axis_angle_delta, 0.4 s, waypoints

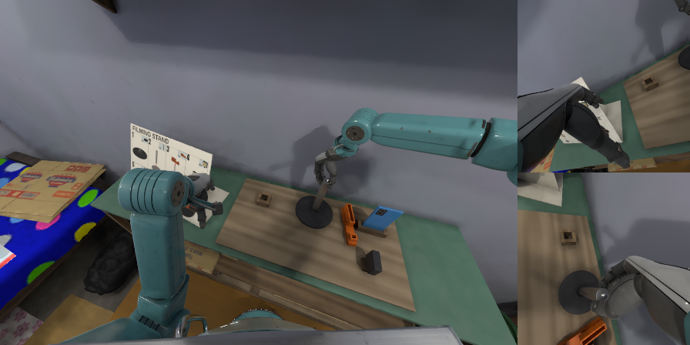R 492 -243 192, -40 -12 -91, 87 27 -42, 24, tips 15 27 124, 21 66 125, 4 65 125. L 392 130 236, 0 0 -100, -100 1 0, 96, tips 15 12 123, 21 -106 124, 4 -106 125. Base. Camera 124 -3 639, 69 -2 -73, -3 -100 0

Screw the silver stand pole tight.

right position: -0.2 -0.1 0.0; rotation: 0.00 0.01 -1.00 52.2; gripper: 1.0; thumb: 0.2 1.2 -0.3; index: -0.1 -0.7 -0.2; middle: 0.0 -0.6 -0.2
left position: -0.1 0.0 0.0; rotation: 0.02 -0.18 0.98 0.5
base: 0.0 0.0 0.0
